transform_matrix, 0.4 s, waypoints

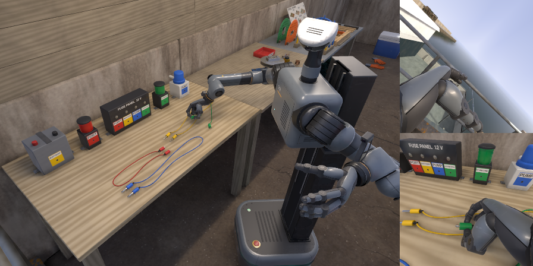R 501 -319 33, 26 47 -84, 66 -72 -20, 2, tips 16 34 107, 25 60 108, 6 45 63, -14 43 56. L 244 509 408, 97 -21 -10, -21 -98 -1, 96, tips 17 13 122, 29 -106 123, 6 -107 125, -18 -107 121. Base. Camera 512 928 898, -3 -79 -61, -100 4 0
right matrix: 0.703 0.660 0.263 0.501 0.505 -0.724 0.470 -0.319 0.501 -0.197 -0.843 0.033; gripper: 0.002; thumb: 0.016 0.034 0.107; index: 0.025 0.060 0.108; middle: 0.006 0.045 0.063; ring: -0.014 0.043 0.056
left matrix: 0.096 -0.212 0.973 0.244 -0.032 -0.977 -0.210 0.509 0.995 -0.011 -0.101 0.408; gripper: 0.096; thumb: 0.017 0.013 0.122; index: 0.029 -0.106 0.123; middle: 0.006 -0.107 0.125; ring: -0.018 -0.107 0.121
base: 0.000 0.000 0.000

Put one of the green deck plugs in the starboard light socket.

right matrix: 0.855 0.337 0.394 0.524 0.141 -0.882 0.449 -0.342 0.499 -0.328 -0.802 0.042; gripper: 0.000; thumb: 0.019 0.046 0.101; index: 0.024 0.048 0.102; ring: -0.013 0.043 0.057
